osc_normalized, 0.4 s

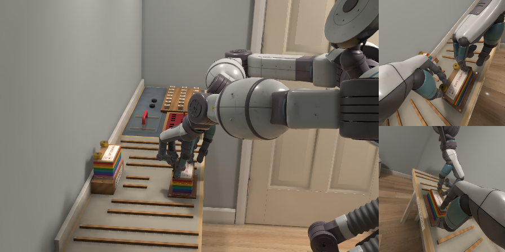R 643 118 68, 13 25 -96, 55 78 28, 17, tips 22 32 153, 23 84 155, 9 54 93. L 694 232 78, 0 -3 -100, -82 57 -2, 0, tips 7 -44 153, 37 -71 154, 8 -56 97. Base. Camera 616 1489 681, 3 -94 -35, -100 -5 4

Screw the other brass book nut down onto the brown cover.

[0.000, 0.000, 0.000, 0.000, 0.000, 0.000, 0.74, 0.000, 0.000, 0.000, 0.000, 0.000, 0.000, 0.000, 0.000, 0.000, 0.000, 0.000, 0.000, 0.000, 0.000, 0.000, 0.85, 0.033, 0.066, 0.000, -0.032, -0.060, -0.001, 0.000, 0.000, 0.000, 0.000, 0.000, 0.000]
